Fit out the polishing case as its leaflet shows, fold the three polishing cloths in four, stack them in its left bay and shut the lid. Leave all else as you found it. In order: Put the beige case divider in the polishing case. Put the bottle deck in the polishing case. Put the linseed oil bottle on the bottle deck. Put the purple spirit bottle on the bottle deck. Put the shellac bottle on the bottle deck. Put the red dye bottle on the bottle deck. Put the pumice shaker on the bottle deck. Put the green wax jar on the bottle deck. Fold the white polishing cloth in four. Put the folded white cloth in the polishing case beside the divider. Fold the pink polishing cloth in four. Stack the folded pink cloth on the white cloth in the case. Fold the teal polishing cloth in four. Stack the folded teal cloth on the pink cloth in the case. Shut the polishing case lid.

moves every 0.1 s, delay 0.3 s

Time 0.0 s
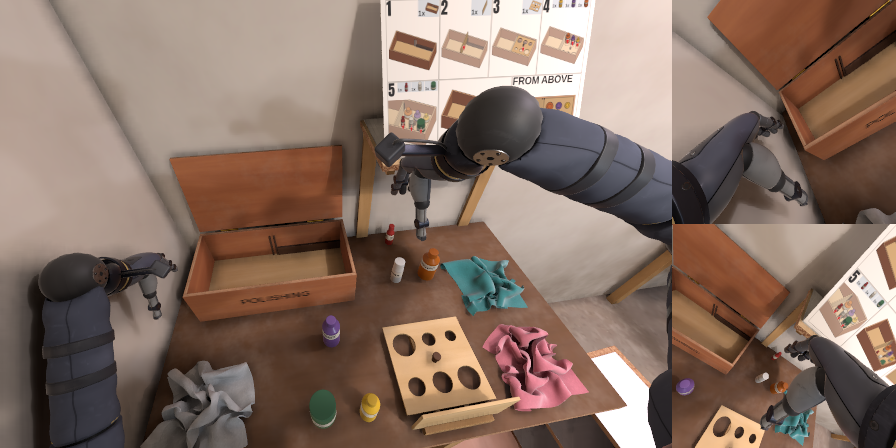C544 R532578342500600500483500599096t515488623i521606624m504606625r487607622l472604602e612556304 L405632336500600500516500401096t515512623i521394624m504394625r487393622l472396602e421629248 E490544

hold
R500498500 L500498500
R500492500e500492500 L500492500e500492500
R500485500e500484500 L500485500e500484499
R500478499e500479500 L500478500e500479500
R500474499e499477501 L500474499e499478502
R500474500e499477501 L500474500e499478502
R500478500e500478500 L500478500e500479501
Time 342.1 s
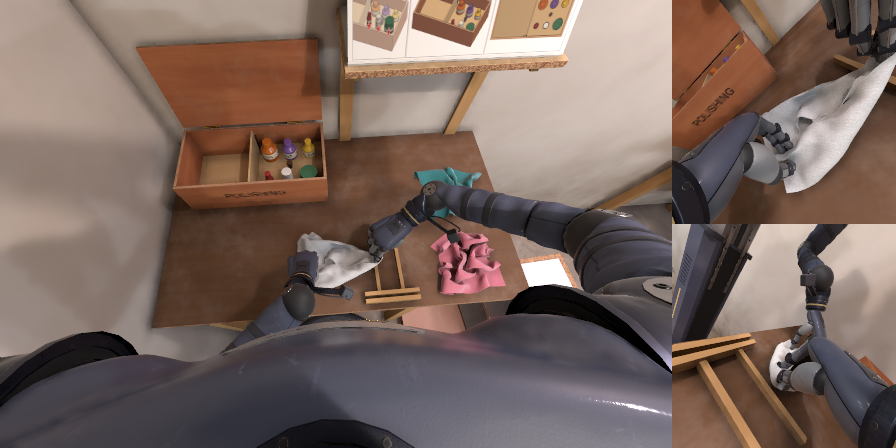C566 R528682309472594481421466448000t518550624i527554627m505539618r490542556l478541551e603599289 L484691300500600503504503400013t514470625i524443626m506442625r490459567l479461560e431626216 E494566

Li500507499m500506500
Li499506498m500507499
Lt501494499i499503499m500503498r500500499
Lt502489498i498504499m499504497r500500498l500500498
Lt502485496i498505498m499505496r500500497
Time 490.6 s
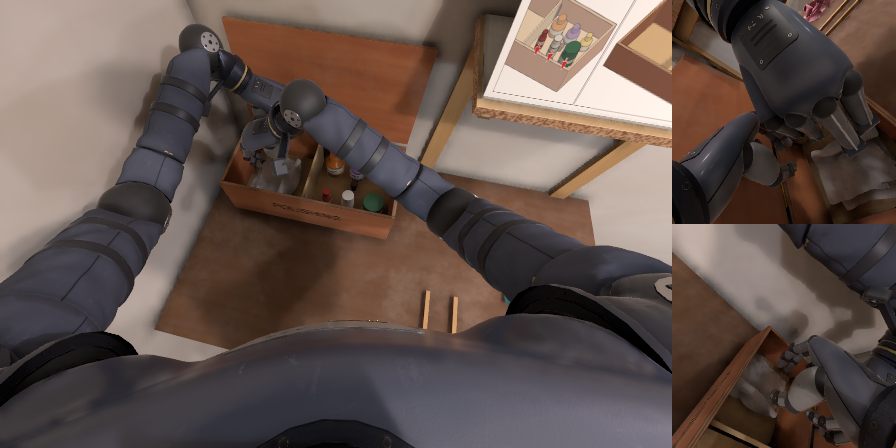C566 R463628348503599515402500520034t515522624i524571626m506572626r490540566l478539560e551607303 L467629371503599515402500520023t515472624i523435626m506434625r490459566l479461559e423596299 E494566

Rt500504500i500494500m500494500
Rt500504500i500494500m500494500
Rt500504500i500493500m500494500
Rt500504500m500494500
Rt500505500
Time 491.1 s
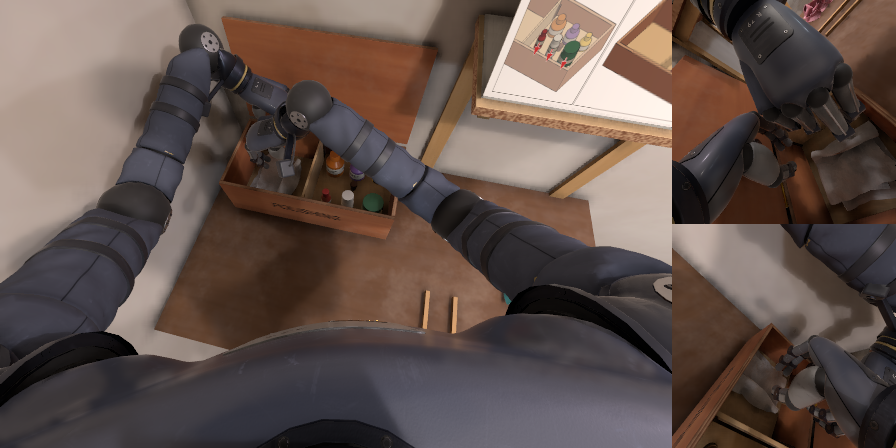C566 R465628347503599515402500520017t515529624i524561626m506562626r490540566l478539560e553607303 L467629371503599515402500520023t515472624i523435626m506434625r490459566l479461559e423596299 E494566

Rt500505500
Rt500501499i500499499m500499499
R500501500t500505498i499497498m500497498r500500499l501500499
R497504501500500499500t500502500i499500500m500501500r500500501l501500500
R495508502500500498500i500501501m500501501r500500501
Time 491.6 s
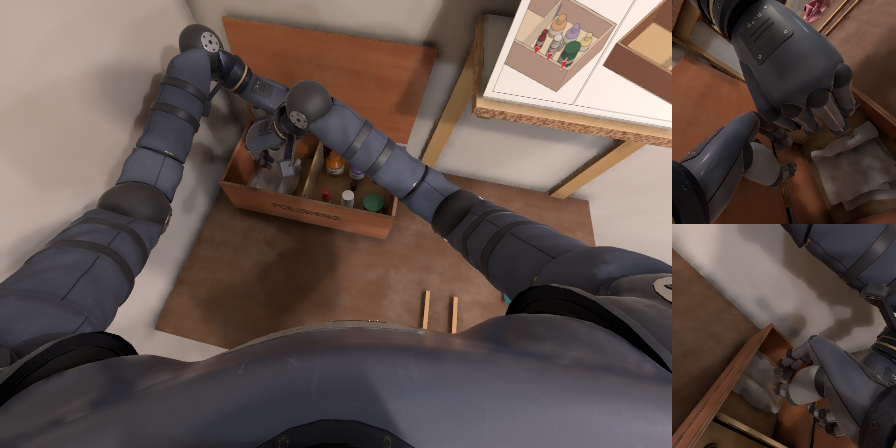C566 R465628347503599515402500520006t515536624i524556626m506556625r490540566l478539560e553607303 L467629371503599515402500520023t515472624i523435626m506434625r490459566l479461559e423596299 E494566

R491513503500500497500
R489517503499500496500
R488519503499501496500
R488519504500501496500r500500499
R488519504499501496500
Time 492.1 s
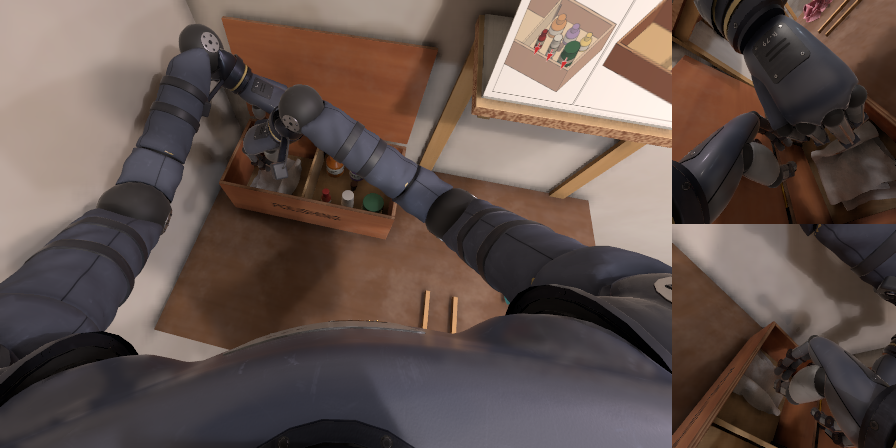C566 R462634348507599514402504520004t515537624i524556626m506556626r490540567l479539560e549607303 L467629371503599515402500520023t515472624i523435626m506434625r490459566l479461559e423596299 E494566

R490519504499501496500e487494504
R492521503499501495500e491490508
R493521503499501494500e492488510
R495522503499501494500e490488509
R496522503499501494500e489488508
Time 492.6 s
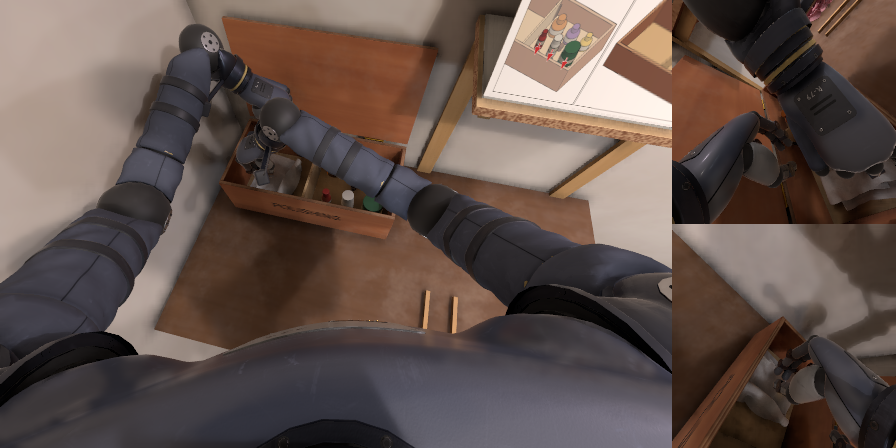C566 R456645350516598512403513522004t515537624i524556626m506556626r490540566l479539560e542604305 L467629371503599515402500520023t515472624i523435626m506434625r490459566l479461559e423596299 E494566

R496522503499501494500e487487507
R498521503499501494500e486488506
R503519501499501494500e491489506
R509516500499501494500e497491506
R515509499499501495500e508494507
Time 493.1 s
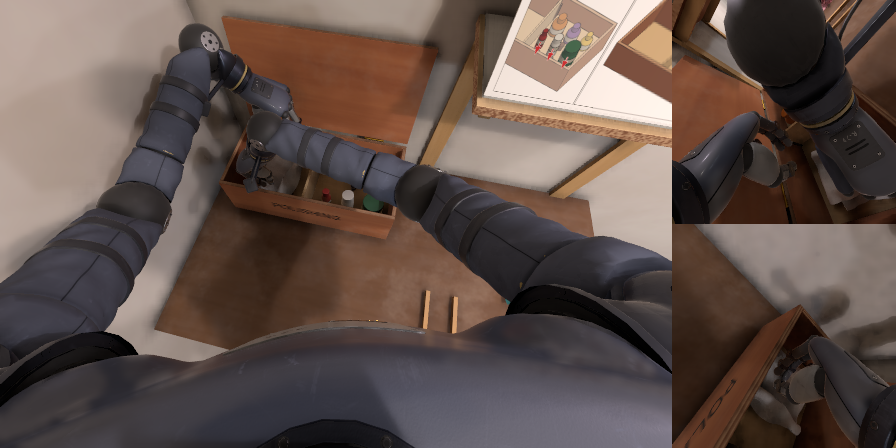C566 R455656352528596510406525523004t515537624i524556626m506556626r490540566l479539560e535597309 L467629371503599515402500520023t515472624i523435626m506434625r490459566l479461559e423596299 E494566

R520503496499500497500e518495509
R523500495500500498500e524495510
R522500495e524498507
R519501495
R516501496
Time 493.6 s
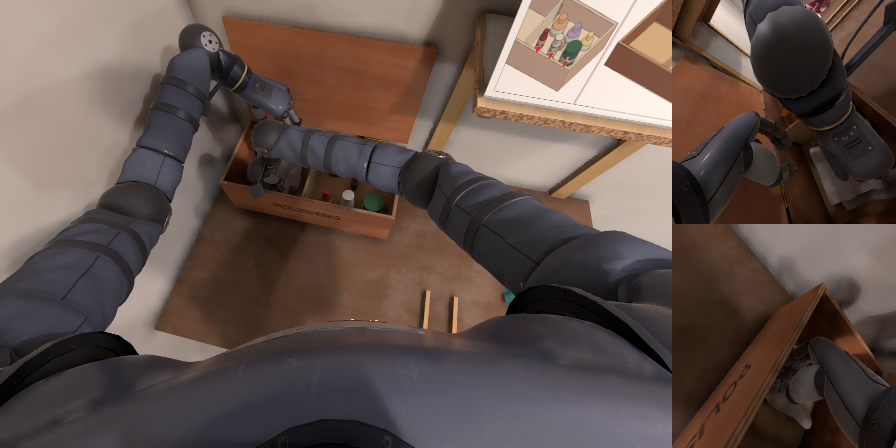C566 R463661351536593508409533524004t515537624i524556626m506556626r490540566l479539560e541593313 L467629371503599515402500520023t515472624i523435626m506434625r490459566l479461559e423596299 E494566

R513501497499500499500
R509501498
hold
R501500500
hold
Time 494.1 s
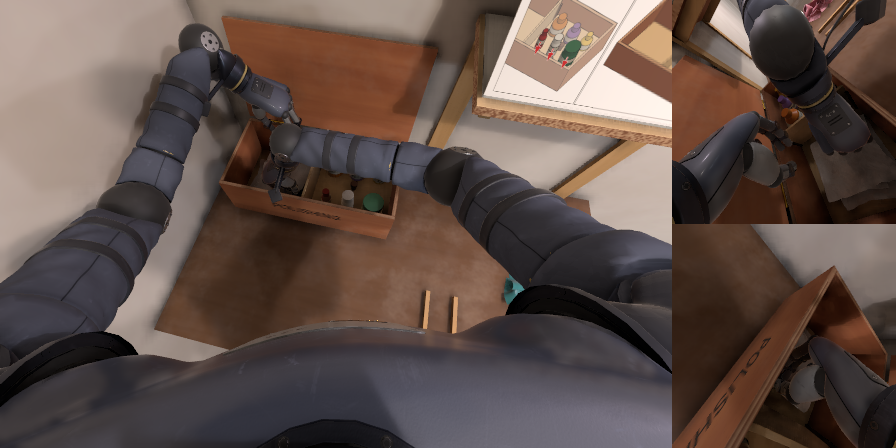C566 R471661349536593508409534524004t515537624i524556626m506556626r490540566l479539560e549594314 L467628371503599515402500520023t515472624i523435626m506434625r490459566l479461559e423596299 E494566

hold
R500494500500500502500
R500487499501500504500
R499479499501499505500
R498474499501499506500
R497471499502499508500
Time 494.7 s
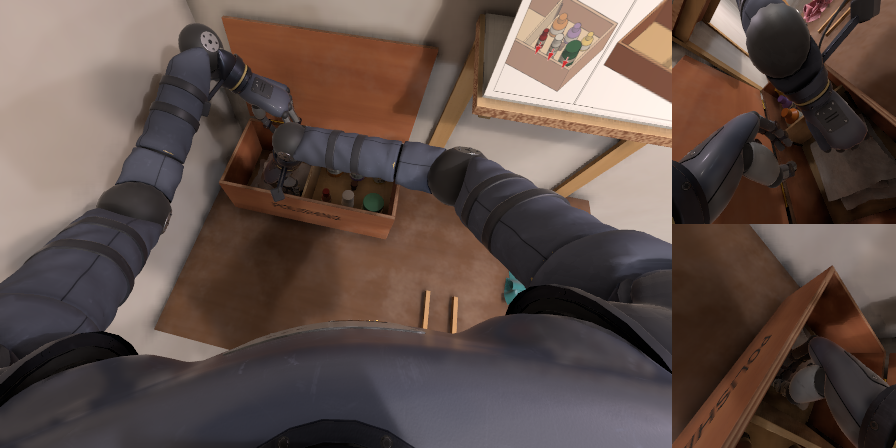C566 R471659349534594508408531524004t515537624i524556626m506556626r490540566l479539560e552594314 L467629371503599515402500520023t515472624i523435626m506434625r490459566l479461559e423596299 E494566

R497472498502499508500
R496472498501499508500
R495473498501498508500
R495473498501498508500e511493503
R495473497502499508500
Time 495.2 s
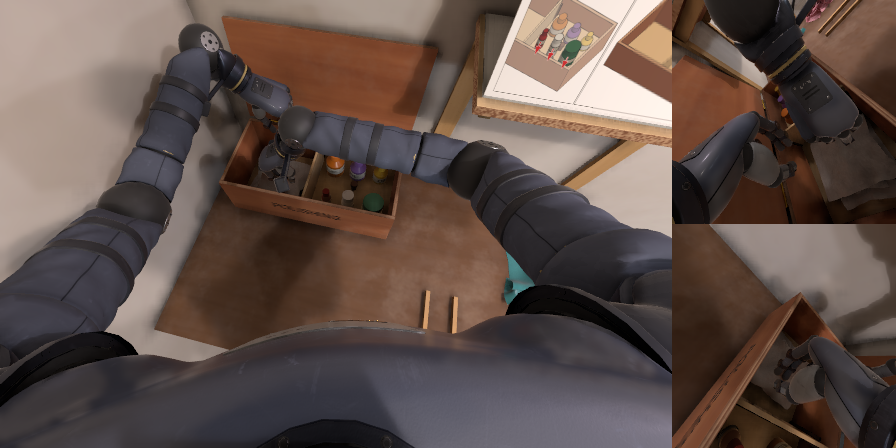C566 R469644348520597512404517523004t515537624i524556626m506556626r490540566l479539560e559592316 L467628371503599515402500520023t515472624i523435626m506434625r490459566l479461559e423596299 E494566

R495476498502499508500
R495480499501499507500
R496485499500499505500
R497490500500499503500
R499495500
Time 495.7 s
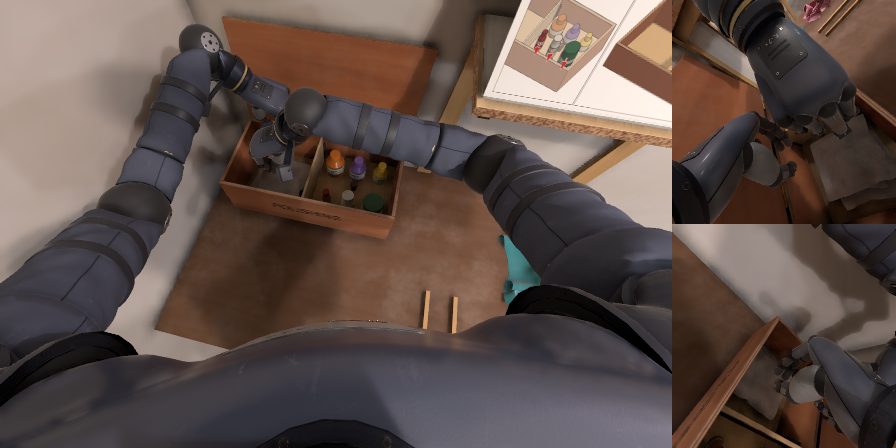C566 R466631347506599515402503521004t515537624i524556626m506556626r490540566l479539560e563590317 L467629371503599515402500520023t515472624i523435626m506434625r490459566l479461559e423596299 E494566

R500498500
hold
hold
hold
B496500496
B485500483
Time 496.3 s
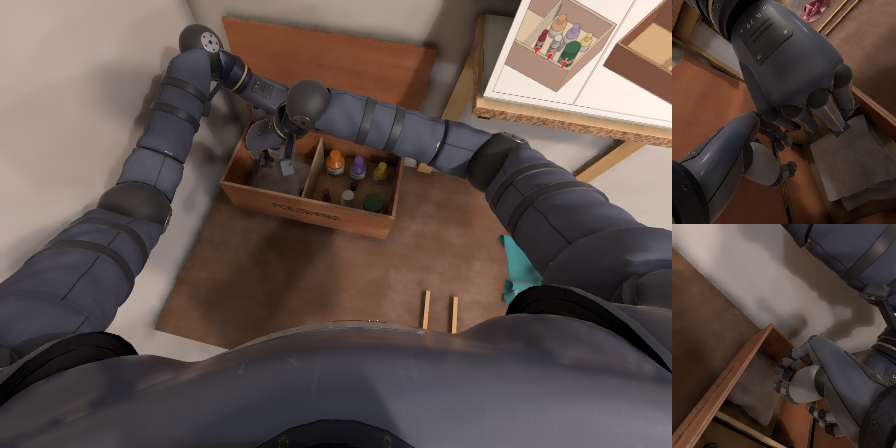C566 R465628347503599515402500520004t515537624i524556626m506556626r490540566l479539560e564589317 L467629371503599515402500520023t515472624i523435626m506434625r490459566l479461559e423596299 E494566

L501499498 B470501465
R503497496501501501500 L504497495 B457502449
B448503440
R504497493 L504496494 B443503437
B445503439
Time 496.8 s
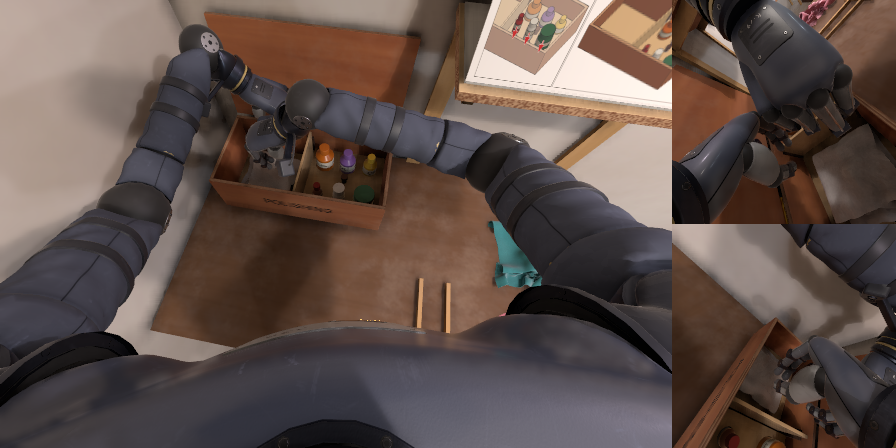C566 R465629346503599514402500520004t515537624i524556626m506556626r490540566l479539560e565589314 L468630370504599514402501520023t515472624i523435626m506434625r490459566l479461559e424596296 E494566

B453502447
B465501461
R497503504 L497503504 B481501479
hold
R497501503 L497502503
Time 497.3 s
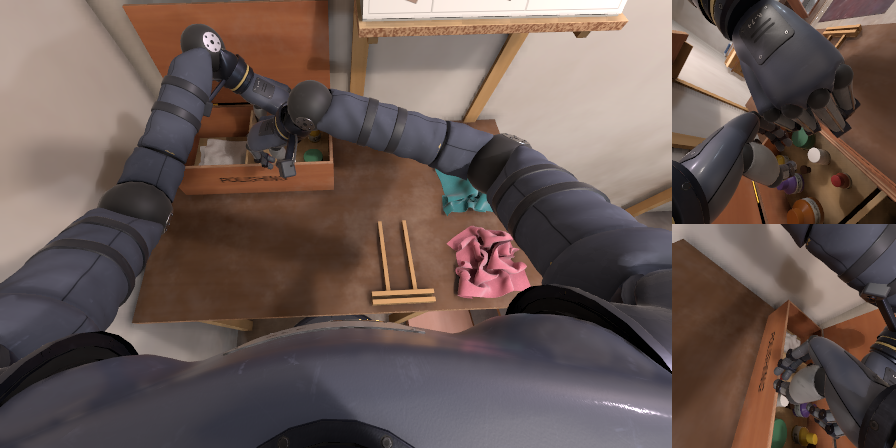C565 R465628348502599516402499521004t515537624i524556626m506556626r490540566l479539560e564590318 L468628372503599515402500520023t515472624i523435626m506434625r490459566l479461559e423596300 E494566

L497502502
R499500500
hold
hold
hold
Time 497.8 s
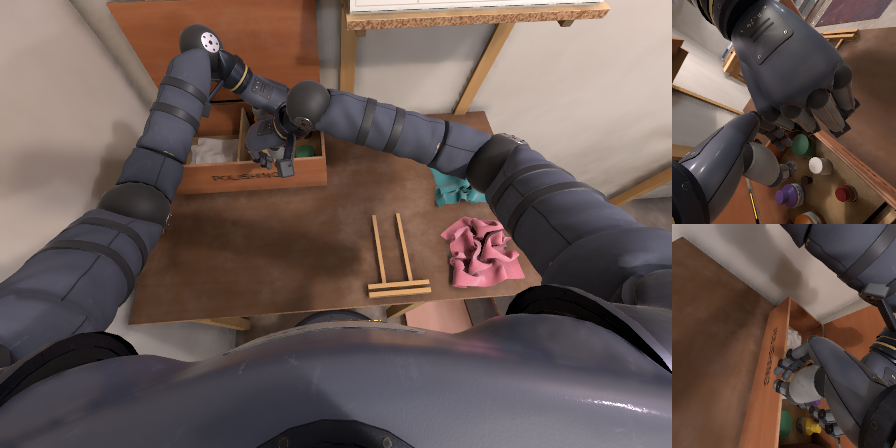C566 R465629347503599515402500521004t515537624i524556626m506556626r490540566l479539560e564590316 L467629371503599515402500520023t515472624i523435626m506434625r490459566l479461559e423596298 E494566

hold
hold
hold
R504499499t500492500i500508500m500508500 L499497498498497500500t500506500i500493500m500494500
R508500499499500501500t500484500i500516500m500516500 L496495496496493499500
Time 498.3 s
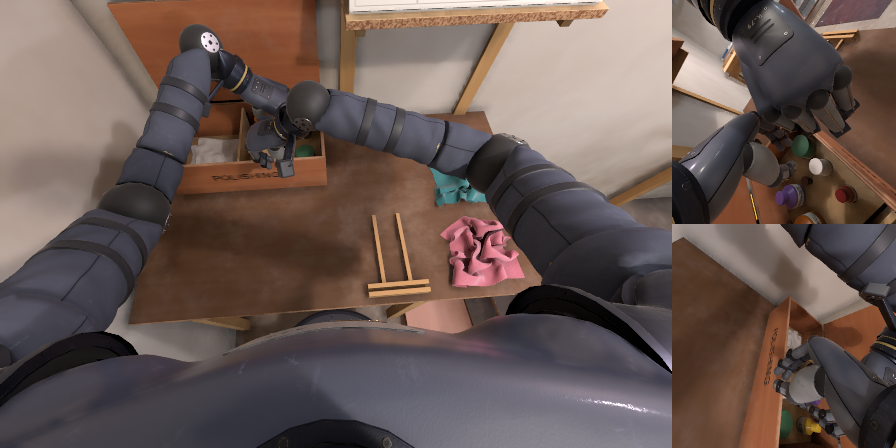C566 R465629347503599515402499521004t515537624i524556626m506556626r490540566l479539560e564590317 L467629371503599515402500520023t515472624i523435626m506434625r490459566l479461559e423596298 E494566

R513500499498500501500 L493492495493488498500i500495500
R516500498497501501500 L492491493492485497500
R518500498497501501500 L492491492492483497500
R518500498497500501500 L492493491493482498500
R518499498497500501500 L493494491496482499500
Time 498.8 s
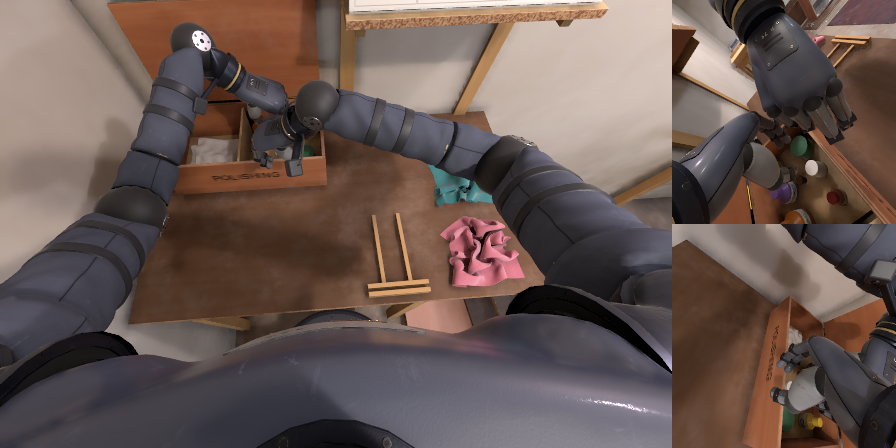C566 R470628346501599513402499521034t515523624i524571626m506572626r490540566l479539560e569590316 L465626369504600507400504504034t515478624i523428626m506429625r490459566l479461559e421597297 E494566

R518500498497501501500 L495497490498481500500
R518500499497501501500 L495498490499481500500
R518500499498500501500 L496498489500481500500
R518500498498500501500 L495499490500481500500
R518500498497501501500 L496499490500481500500
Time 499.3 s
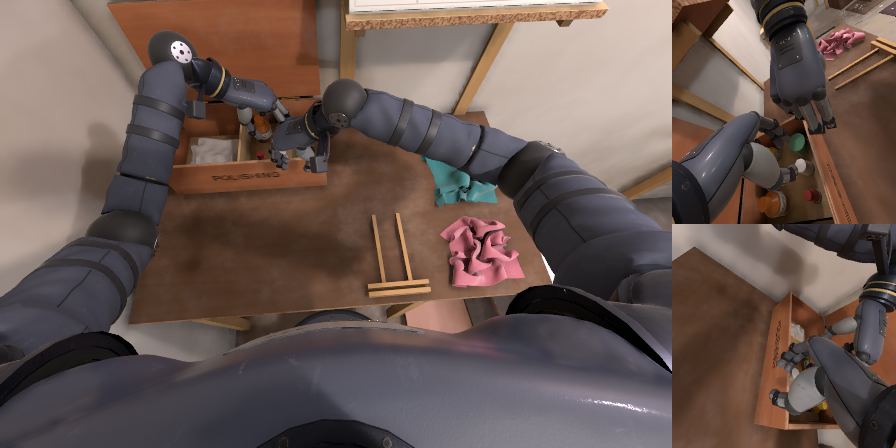C566 R479628345499600508403498522036t515522624i524572626m506572626r490540566l479539560e578590313 L461623364505600501405505469035t515478624i523428626m506428625r490459566l479461559e416604288 E494566

R517500499497501501500 L497499490500481500500
R518500500498501501500 L497499489500481500500
R518500500498500501500 L499499489499481500500
R518500500498500501500 L501499490499481500500
R518500501 L503500490500481500500
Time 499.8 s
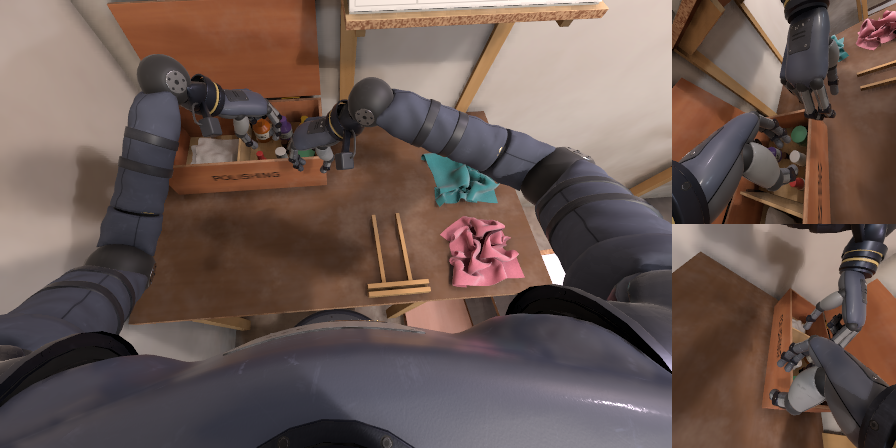C566 R489628345497600504403497524036t515522624i524572626m506572626r490540566l479539560e587590310 L459623358504600503422506437035t515478624i523428626m506428625r490459566l479461559e413611277 E494566

R518500501499501500500 L504500489500481501500e510512486
R518500501499501500500 L504500489499481501500e513511488
R517500501499501500500 L503500490499481501500
R517500503500501500500 L504500490500482500500
R518500503500501500500 L503500489500481500500
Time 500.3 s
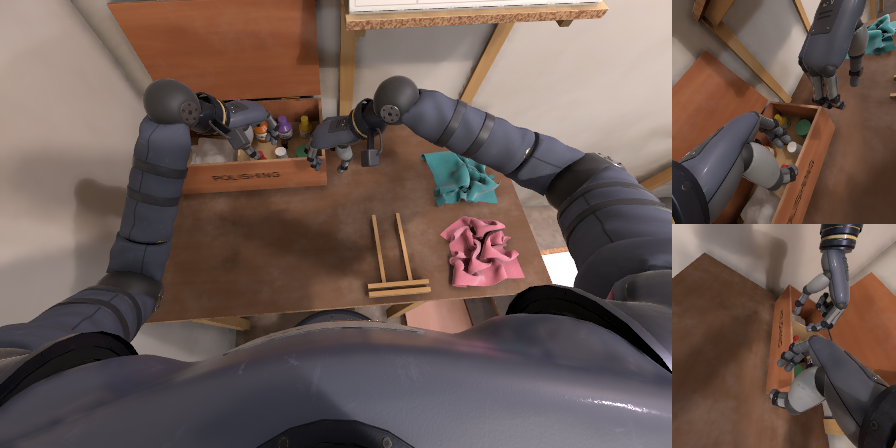C566 R498629345496600501403496524036t515522624i524572626m506572626r490540566l479539560e595588306 L460622353503600504449505414035t515478624i523428626m506428625r490459566l479461559e417617270 E494566

R517500503500501500500 L503500489499481501500
R517501504500501500500 L504501490499481501500
R517501506500501500500 L506502491500481501500e513506495
R516501508 L506504491500481501500e504503498
R515501509500502499500 L507506492500481500500e501501499
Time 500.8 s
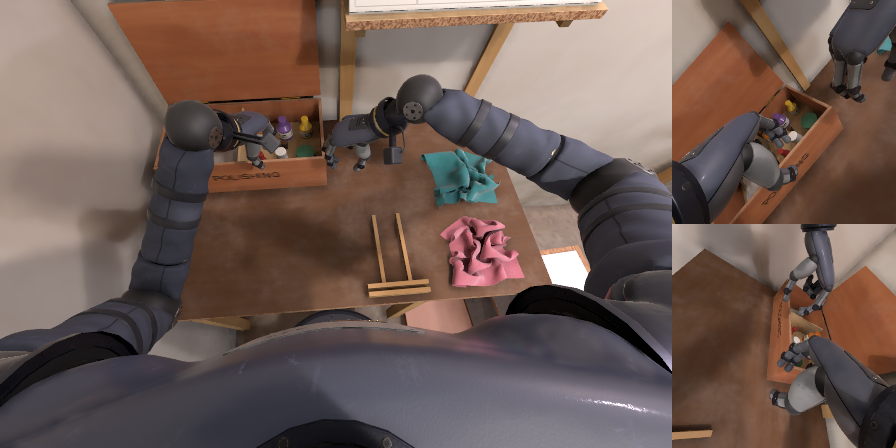C566 R508629347496600501404496526036t515522624i524572626m506572626r490540566l479539560e602587303 L462623347501600504482504402035t515478624i523428626m506428625r490459566l479461559e424621265 E494566

R514501510 L507508493500481500500e501500501
R514501511499502499500 L508508493501481500500e504500502
R513502511 L508509493501481501500e504499504
R512503513500502499500 L509509493501481501500e510501503
R510503513 L508508493501482501500
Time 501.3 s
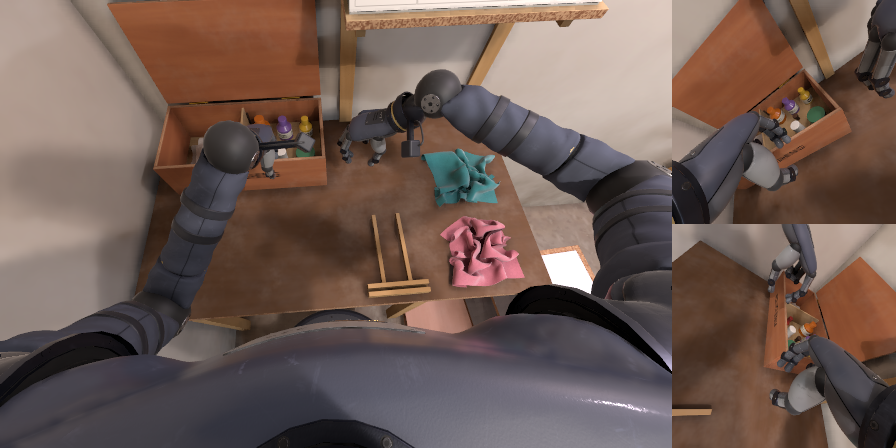C566 R516629352497600501404497529036t515522624i524572626m506572626r490540566l479539560e606585301 L466626343500600505518505402035t515478624i523428626m506428625r490459566l479461559e426622265 E494566

R508502513500502500500 L507508494500484500500
R505502511500502500500 L506506495500486500500
R502502509500502500500 L505505496500489500500
R501502507 L504504497500493500500
L502502498500496501500
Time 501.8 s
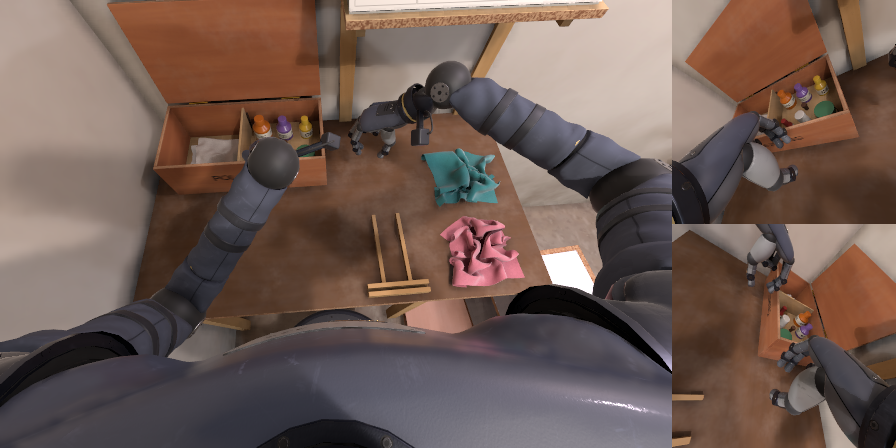C566 R521631358498600501405498532036t515522624i524572626m506572626r490540566l479539560e605584301 L469630340497600506548506413035t515478624i523428626m506428625r490459566l479461559e434623265 E494566

hold
hold
hold
B500500497
B500500490
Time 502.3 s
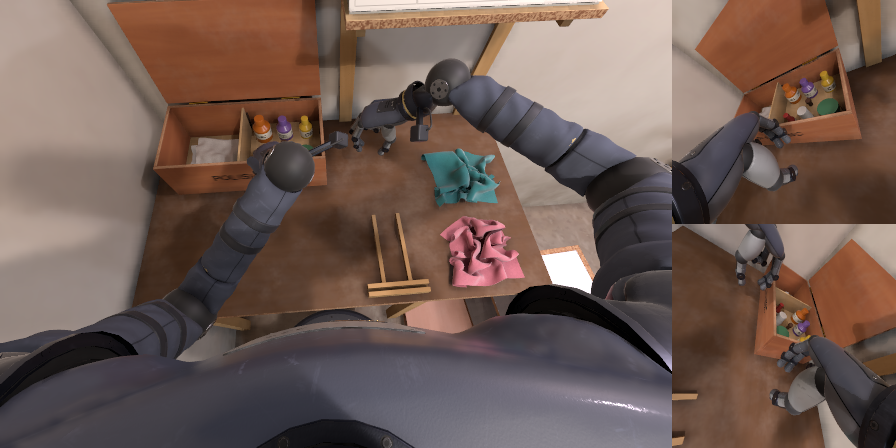C566 R521631360498600501406498533036t515522624i524572626m506572626r490540566l479539560e605584302 L470631339496600506554507416035t515478624i523428626m506428625r490459566l479461559e437624264 E494566

B500500478
R501500500500501500500 L501500500 B500500466
B500500455
R502500499 B500500446
B500500438
L501500500 B500500431
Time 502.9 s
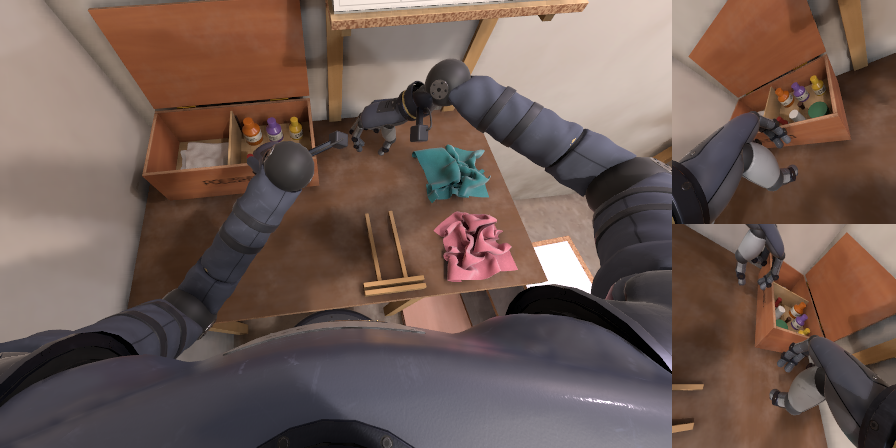C566 R521631360498600501406498534036t515522624i524572626m506572626r490540566l479539560e607584300 L471631339496600506554507416035t515478624i523428626m506428625r490459566l479461559e438624266 E494566

B501500426
R501499500 B501500423
B501500421
B501500421
B501500423
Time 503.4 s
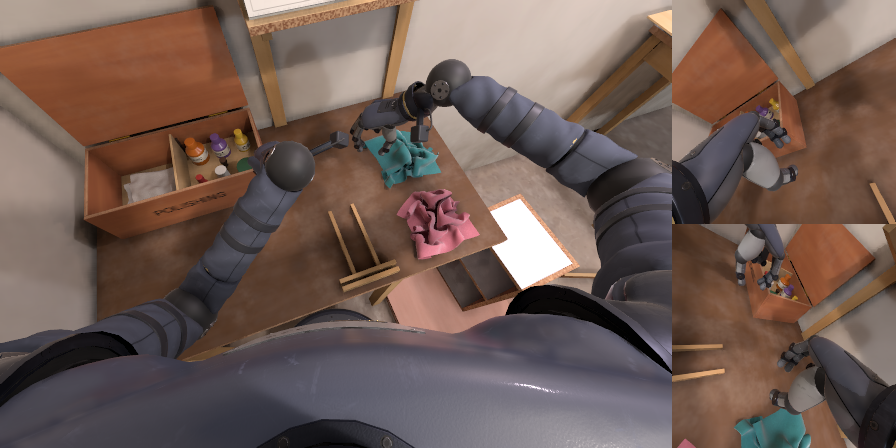C566 R521631360498600501406498534036t515522624i524572626m506572626r490540566l479539560e607584298 L471631339496600506554507416035t515478624i523428626m506428625r490459566l479461559e438624267 E494566

B501500427
B501500433
B501500440
B500500448
R498500499 B500500458
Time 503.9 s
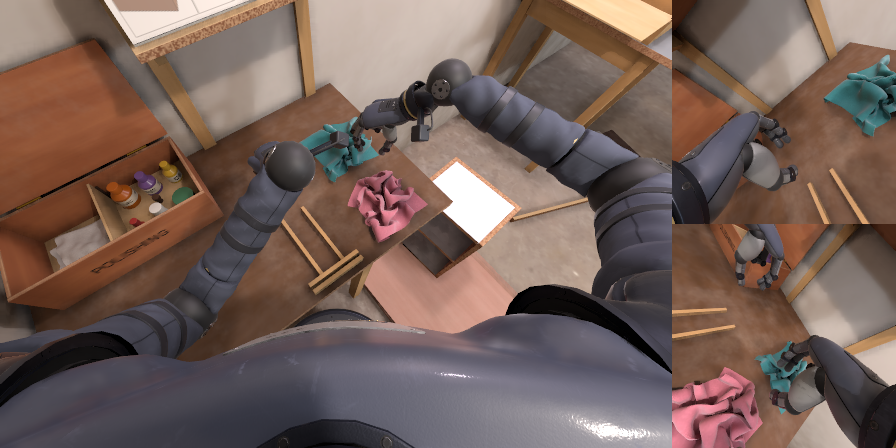C566 R522631360498600501406498534036t515522624i524572626m506572626r490540566l479539560e607584299 L471631339496600506554507416035t515478624i523428626m506428625r490459566l479461559e438624266 E494566

R498500499 L499499499 B501500470
B501500482
L498501500 B500500492
R498500501 L498501500
hold
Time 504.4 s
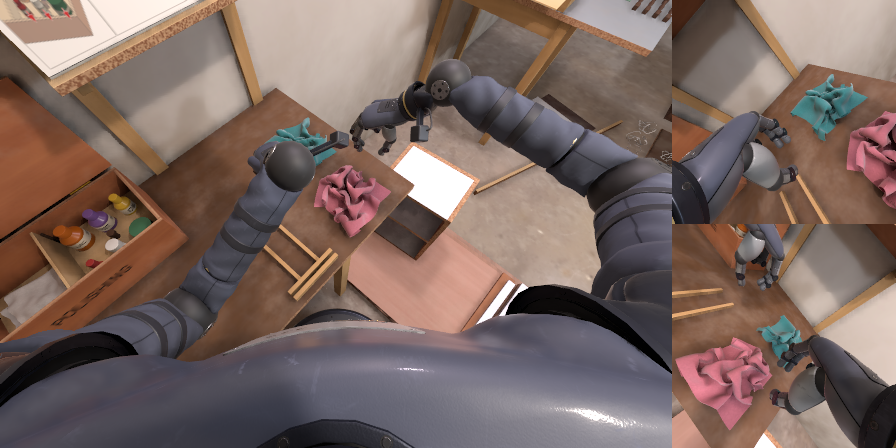C566 R521631360498600501406498534036t515522624i524572626m506572626r490540566l479539560e605584301 L471631339496600506554507416035t515478624i523428626m506428625r490459566l479461559e437624265 E494566

hold
hold
hold
R497504503500498500500t500505500i500494499m500494499 L502505501t500496500i500506500m500505500
R493508507500496500500 L505510501499499500500
